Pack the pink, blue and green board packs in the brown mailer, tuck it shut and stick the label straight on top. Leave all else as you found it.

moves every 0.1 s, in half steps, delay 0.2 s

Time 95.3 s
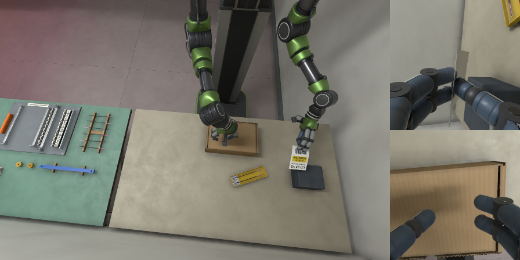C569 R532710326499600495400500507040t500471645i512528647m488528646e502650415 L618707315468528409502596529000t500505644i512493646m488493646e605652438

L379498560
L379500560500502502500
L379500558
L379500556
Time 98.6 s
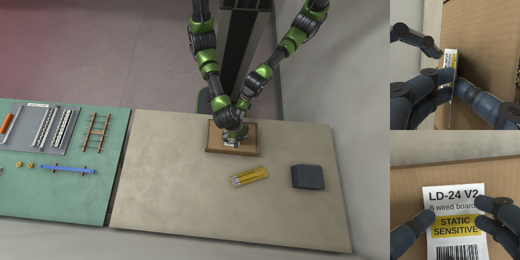C569 R546720327500600496400500507040t500471645i512528647m488528646e505650412 L548720345468549419504587550000t500505644i512493646m488493646e621651442

hold
hold
L500500500506500499500t500494497i500507497m500506498
L500500498516500500500t500499500i500501500m500501500
L500500496526498500500t500502500i500498500m500499500
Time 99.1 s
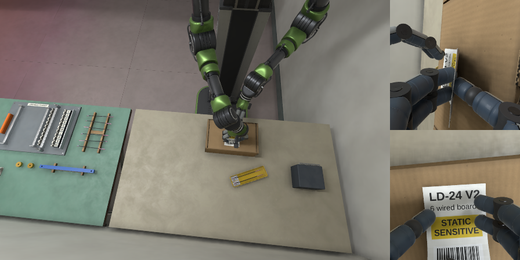C569 R546720327500600495400500507040t500471645i512528647m488528646e505650412 L548720345468549419504586551000t500505644i512493646m488493646e621651442

L498502496532498499500t500503500i500497500m500497500
L498502496536498497500t500504500i500496500m500496500
L497502494538498496500t500509500i500493500m500492500
L499502494538498496500t500510500m500494500
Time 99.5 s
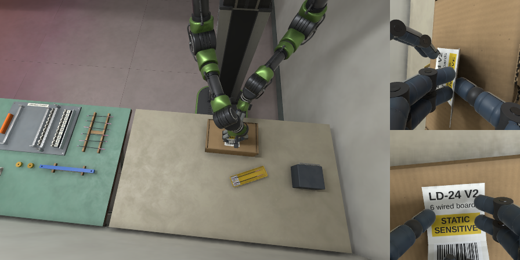C569 R546720327500600495400500507040t500471645i512528647m488528646e505650413 L548721344469560426504578562000t500508645i512491646m488491647e618652440

L497502494538498498500t500510500
L497502494532498499500t500508501
L498502496526500498500i500499500
L500502500516500498500
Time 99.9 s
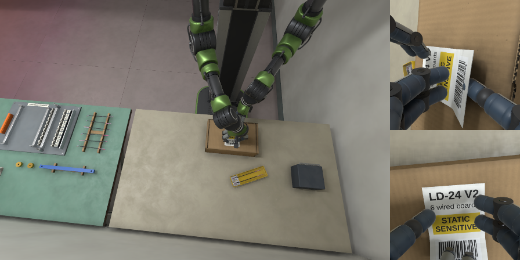C569 R546720327500600495400500507040t500471645i512528647m488528646e505650413 L548722344471575441504563577016t500518645i512485646m488485647e612653434

hold
Lt500499500
L500498502
Lt500498500
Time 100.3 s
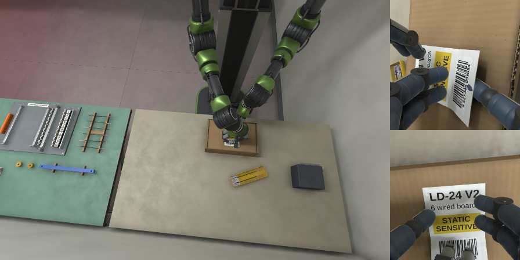C569 R546720327500600495400501507040t500471645i512528647m488528646e505650413 L548722343471580448505556583020t500521646i512485646m488484647e609653430

Lt500497500
hold
Lt500497500
hold
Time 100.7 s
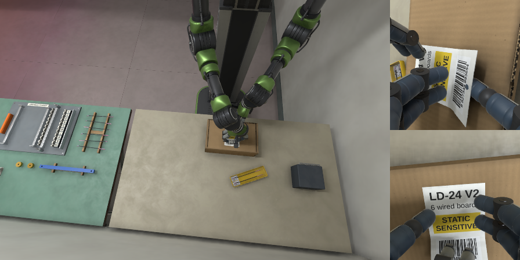C569 R546720327500600495400500507040t500471645i512528647m488528646e505650413 L548722343471580448504556583017t500519645i512485646m488484647e609653430

hold
hold
R500510504
R501522506
